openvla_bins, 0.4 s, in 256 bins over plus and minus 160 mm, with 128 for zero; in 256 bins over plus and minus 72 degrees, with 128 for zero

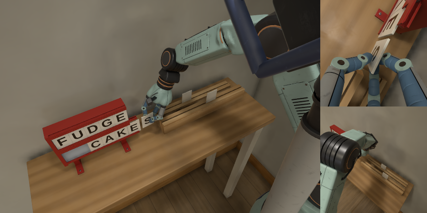R -38 44 870, -35 79 51, -51 -61 61, 0, tips 0 -10 146, 5 4 146, -6 4 145. Base. Camera 765, -5 -68 -73

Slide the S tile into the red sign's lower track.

127 130 129 126 129 129 6 128 128 128 128 128 128 128 128 128 128 128 128
